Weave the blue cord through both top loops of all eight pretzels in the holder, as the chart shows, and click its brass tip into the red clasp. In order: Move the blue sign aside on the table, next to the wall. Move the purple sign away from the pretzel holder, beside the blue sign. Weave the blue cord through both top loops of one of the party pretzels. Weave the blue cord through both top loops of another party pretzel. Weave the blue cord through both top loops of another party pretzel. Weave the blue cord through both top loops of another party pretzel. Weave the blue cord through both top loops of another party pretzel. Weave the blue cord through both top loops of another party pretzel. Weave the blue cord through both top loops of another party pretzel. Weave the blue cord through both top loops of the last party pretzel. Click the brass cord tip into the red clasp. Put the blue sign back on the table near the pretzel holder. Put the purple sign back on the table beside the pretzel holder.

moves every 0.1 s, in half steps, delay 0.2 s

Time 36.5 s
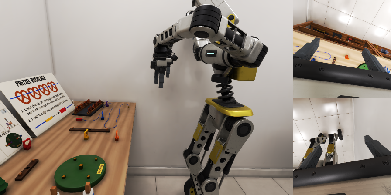C516 R536542543500600500487500599110e579437574 L518542457500600500514500401110e548475393

hold
B501500503
B502500512
B503500525
B505500537
R499500497 L501500498 B507500548
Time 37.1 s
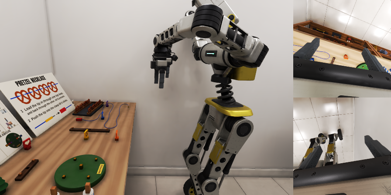C516 R534542541500600499484501599110e578437573 L518542455500600500516500401110e549475392

B509501557
L499500497 B510501565
B511501571
L501500498 B511500575
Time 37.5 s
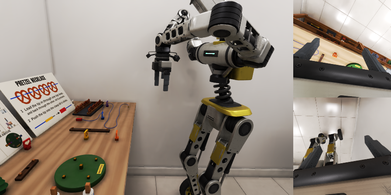C516 R523542527500600500469501595110e562437566 L520542439500600500531500405110e559475382

B511501576
B511501575
B511501573
B510500569
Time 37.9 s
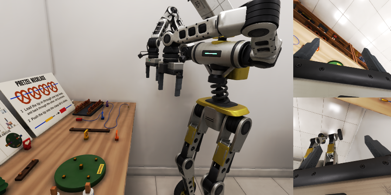C516 R510542503501600500448500586110e540437551 L527542417500600500552500414110e578475371

R500500500 B509500562
B508501554
B506501545
B505500534
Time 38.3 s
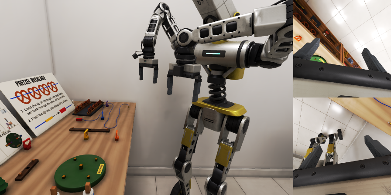C516 R504542480501600500432500573110e522437532 L538542400500600500568500427110e598475364

L499500502 B503500521
R499500504 L497500503 B501500509
hold
hold
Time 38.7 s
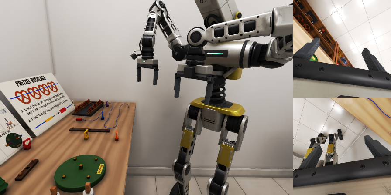C516 R502542470501600500426500567110e515437521 L544542392500600500574500433110e608475363

hold
L500500500
hold
hold
hold
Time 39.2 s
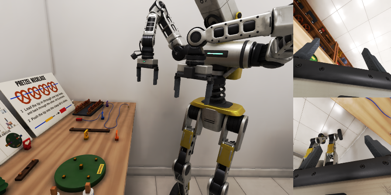C516 R502542470500600500426500567110e515437521 L543542393500600500574500433110e608475363

R500502500
R503508499499500497500e487510506
R505512498498498495500e476520512
R505518498497498492500e469528518
R506522496497498492500e464536520
R509526495497498492500e458546524
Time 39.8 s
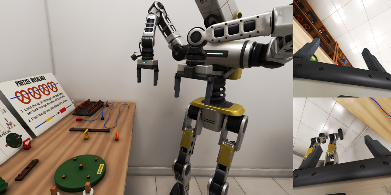C516 R503543470502600499425502567110e513440523 L544542393500600500574500433110e608475363

R510530495495500491500e454554529
R511534494491502490500e455562532
R512538492491502490500e456572534
R510540491491504490500e459584538
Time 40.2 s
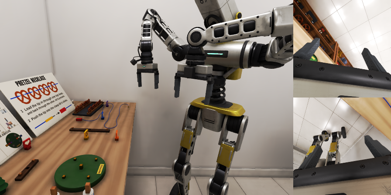C516 R504548469508600497425508566110e504449528 L544542393500600500574500433110e608475363

R510540491489506489500e465590540
R511542489488508491500e472594538
R511542489488512491500e482598536
R509542488488516491500e493600540
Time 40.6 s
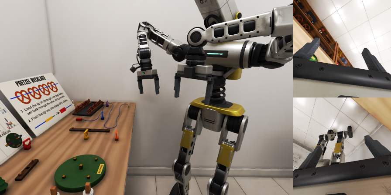C516 R507557467517598488428520567110e495467536 L543542393500600500574500433110e608475363

R508540490490518494500e502598539
R507538492491518494500e509596538
R507536494491520494500e517590533
R504536495491522496500
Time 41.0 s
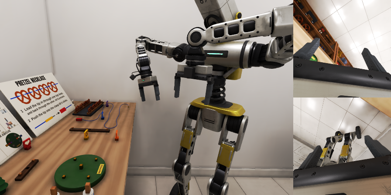C516 R509566465521595478438530572110e492489544 L543542393500600500574500433110e608475363

R503532497493520497500
R503530499495520496500e525552518
R503526499497518497500e525546514
R502520501499516497500e525542514
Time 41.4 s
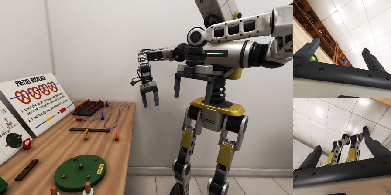C516 R510574464520593469451537579110e498508551 L543542393500600500574500433110e608475363

R501514503498512499500e522530511
R499512502498510499500e517522507
Re509512504
R500502500
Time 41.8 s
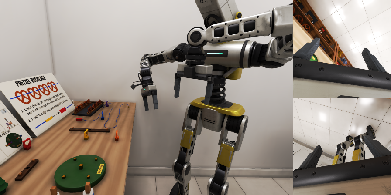C516 R511578464519592465461539583110e503517554 L543542393500600500574500433110e608475363

hold
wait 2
R500502500500502500500
R500504500501504498500
R501508503499508497500e517520507
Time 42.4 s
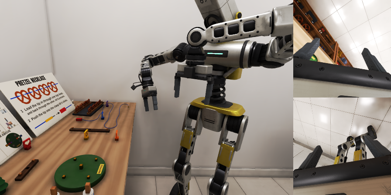C516 R510580464517592464463540584110e504518555 L543542393500600500574500433110e608475363

R501514503498512499500e526532510
R502520505499516497500e532536511
R500522506499520497500e541540512
R500528511501524498500e552546514
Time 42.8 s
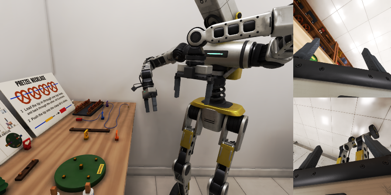C516 R511582464516591462470541586110e507522556 L544542393500600500574500433110e608475363

R502534516501528496500e561550513
R503536520501534496500e572550513
R503538525504538495500e582550511
R505540532506542496500e590546505
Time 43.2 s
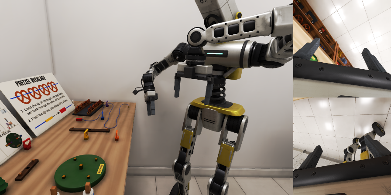C516 R511589467511591460489541590110e518532559 L544542393500600500574500433110e608475363

R508544540509544495500e597540504
R514546546511546494500e603534500
R518546552514546492500e606528492
R522544558516546493500e608520488
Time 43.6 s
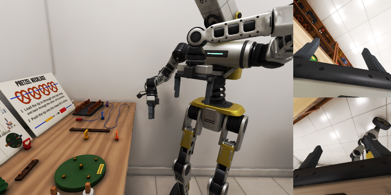C516 R512597473503592462516537591110e538542561 L543542393500600500574500433110e608475363

R528542565517548494500e605512483
R535538565520546493500e600506479
R539534565520544493500e594500474
R542530564520540493500e586494473
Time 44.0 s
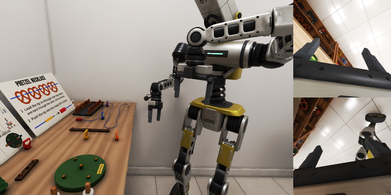C516 R518607488496597475553524581110e561546559 L544542393500600500574500433110e608475363

R541524559518536492500e576492472
R539518554518532492500e565490472
R537514547517528494500e555490474
R533510537513522494500e545490479
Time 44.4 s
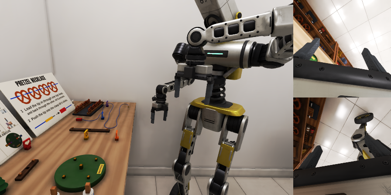C516 R526613501496599490576509564110e581545554 L544542393500600500574500433110e608475363

R527506530510516495500e532492485
R518504520508510497500e520494488
R507502509504506500500e509498493
hold
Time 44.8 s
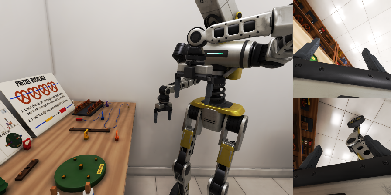C516 R533615509499600500585501552110e591543549 L544542393500600500574500433110e608475363

hold
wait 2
L500500504504498501500
L500500511510492502500
L502500518517486505500e513504494
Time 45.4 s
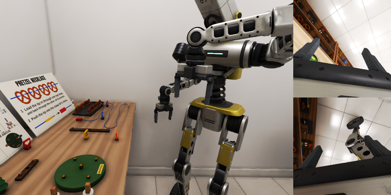C516 R533616510499600501586500551110e592543548 L543542393500600500574500433110e608475363

L501500526523482507500e521502491
R502500501 L500496532531476508500e526504489
L496490537540468507500e532510485
L493480540546460507500e539514483
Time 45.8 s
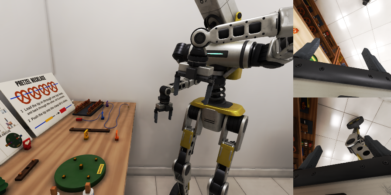C516 R533615510499600501586500551110e592543548 L544542398495599514581513443110e611476361

L490470543552454510500e545514483
L484458541559446508500e550518483
L478446530564440506500e556518483
L471432514571434504500e562520485
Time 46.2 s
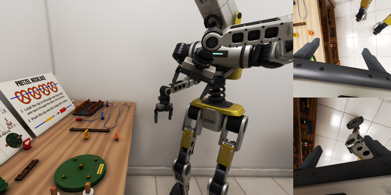C516 R534616510499600501586500551110e592543548 L542536407479587545592533480110e619478358

L467422498577428502500e567522488
L465416474582422500500e570524491
L468414445587418498500e575526495
L473420414592416495500e575528499
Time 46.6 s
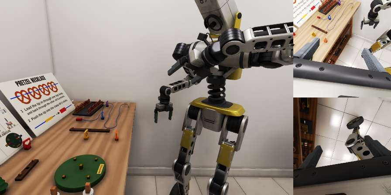C516 R534616510499600501586500551110e592543548 L536523409451559564587531538110e632482355

L483432384595414492500e578526505
L500452358601412490500e580528510
L521476343603410489500
L543506334603410489500
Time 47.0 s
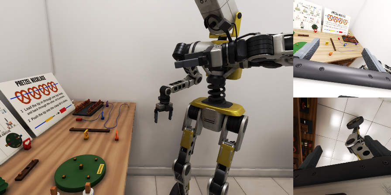C516 R534616510499600501586500551110e592543548 L530505387411517541536473589110e649487355

L570534336603410489500
L597564347602410486500
L618588370600410486500
L636606401598412485500
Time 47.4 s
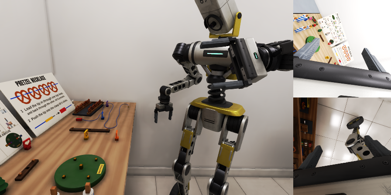C516 R534616510499600501586500551110e592543548 L543508352402515484480413545110e666493360

L647614431590416484500
L651610460580420482500
L649602487572424481500
L645596514568428479500
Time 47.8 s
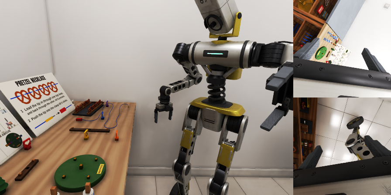C516 R534616510499600501586500551110e592543548 L574531332429550450469414459110e682498369

L638586537564434480500
L627572554558442478500
L614558566554448478500e530512540
L598546573549454480500e527512536
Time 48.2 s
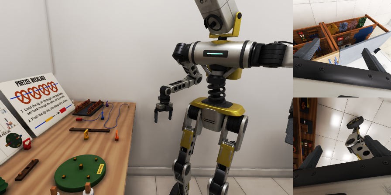C516 R534616510499600501586500551110e592543548 L605551338465583456495451413110e692500379

L583534573542462480500e524512533
L570524568537468482500
L556516561532474485500
L546512552527480487500
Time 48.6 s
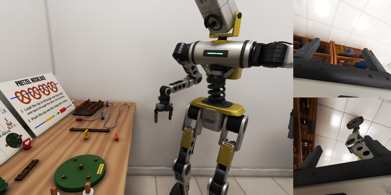C516 R534615510499600501586500551110e592542548 L625561354489597481521483404110e699503388

L534506539519486490500
L521502528514490492500
L511500515509494495500
L504500506
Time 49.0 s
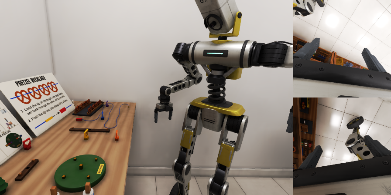C516 R534616510499600501586500551110e592542548 L634563364498600496534497406110e702503393

hold
hold
B500500499
B500500491
B500500477
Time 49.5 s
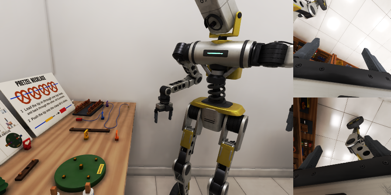C516 R534616510499600501586500551110e592542548 L636563366500600500536500407110e702503394

L498500499 B500500461
B500500447
L498500499 B500500437
L498500499 B500500433
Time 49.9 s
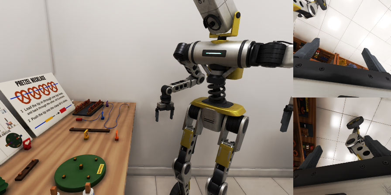C516 R537616516499600501590500543110e597542549 L626563363500600500528500404110e696503387

B500500433
B500500436
B500500444
B500500456
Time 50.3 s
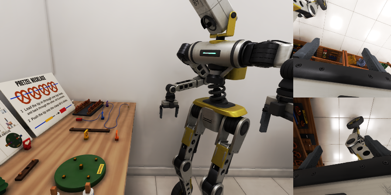C516 R547616528500600501597500524110e612542548 L603563361500600500508500400110e677503370

B500500471
L502500501 B500500487
L503500499 B501500495
L503500499 B503500492
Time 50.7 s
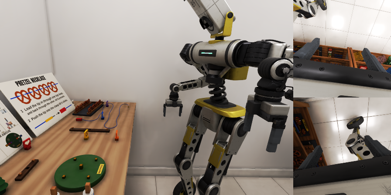C516 R553616535500600501599500513110e622542546 L589563362500600500496500400110e662503361

B505500484
B508500476
B510500468
L497500501 B512499461
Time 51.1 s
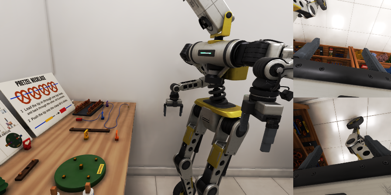C516 R554616536500600501600500509110e623542545 L584563362500600500493500400110e658503359

B514499455
B516499450
B517499444
B519499438
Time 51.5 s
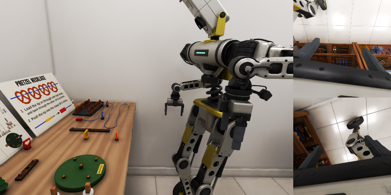C516 R557616539500600501600500497110e626542541 L565563363500600500480500402110e639503351

B520499433
L498500499 B522499429
R502500501 B523499426
B524498423
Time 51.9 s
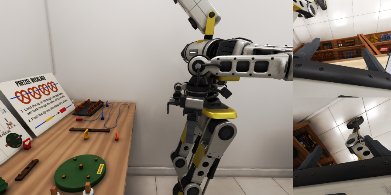C516 R561616543500600501598500480110e630542533 L540563368500600500464500407110e608503344

B524498421
L499500502 B525498419
B525498417
B526498417
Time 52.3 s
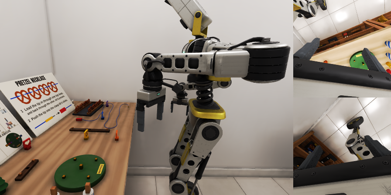C516 R570616548500600501589500455110e633542521 L503563385500600500441500419110e567503343

B526498417
B525498418
B524498419
B524498422
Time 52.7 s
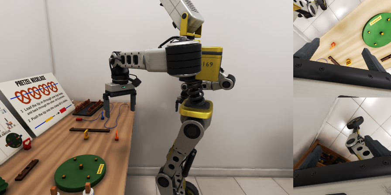C516 R579616551501600501575500434110e634542509 L473563410500600500422500437110e524503353

B524498425
B522499428
B521499432
B519499437
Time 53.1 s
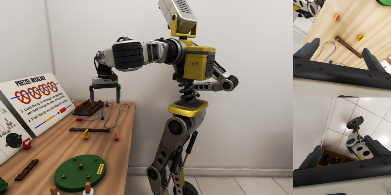C516 R588616551501600501558500418110e631542497 L451563439500600500410500457110e488503372

B518499442
B516499447
R500500500 L501500498 B515499453
Le503506497 B513500459
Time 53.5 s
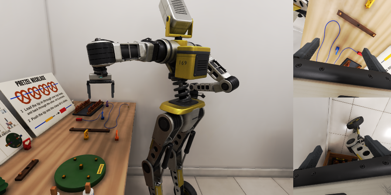C516 R594616550501600501543500410110e627542488 L441563462500600500404500473110e462503394

B510500466
B508500473
R500500500 L501498498 B506500480
R499500502 B504500487
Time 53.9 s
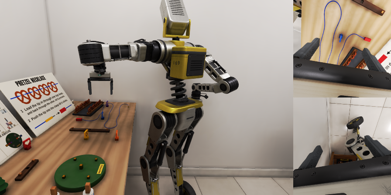C516 R598616549501600500531500405110e623543483 L435563481500600500401500485110e447504410

L501500498
L501500498
hold
hold
